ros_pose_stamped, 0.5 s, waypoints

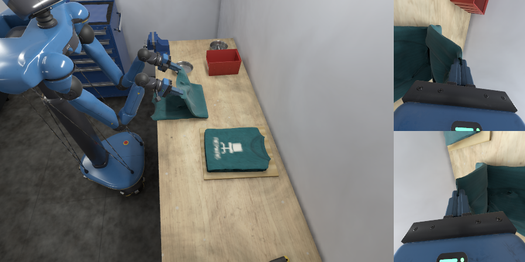R 585 -114 1100, 87 -2 -49, -49 1 -87, 4. L 596 103 1098, 87 -2 -49, 49 -2 87, 5. Base. Camera 528 -1018 1991, 10 57 -81, 99 -14 3
right_pose: {position: {x: 0.5854, y: -0.1145, z: 1.0997}, orientation: {x: -0.603, y: 0.618, z: -0.361, w: 0.354}}
right_gripper: {position: 0.0040}
left_pose: {position: {x: 0.5956, y: 0.1026, z: 1.0976}, orientation: {x: 0.619, y: 0.601, z: 0.355, w: 0.362}}
left_gripper: {position: 0.0046}
base: {forward: 0.0000, left: 0.0000, turn_left: 0.000}

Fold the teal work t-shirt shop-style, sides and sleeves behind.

right_pose: {position: {x: 0.5615, y: -0.1146, z: 1.0794}, orientation: {x: -0.596, y: 0.611, z: -0.373, w: 0.364}}
right_gripper: {position: 0.0002}
left_pose: {position: {x: 0.5714, y: 0.1030, z: 1.0775}, orientation: {x: 0.612, y: 0.596, z: 0.363, w: 0.372}}
left_gripper: {position: 0.0000}
base: {forward: -0.0001, left: -0.0001, turn_left: 0.000}
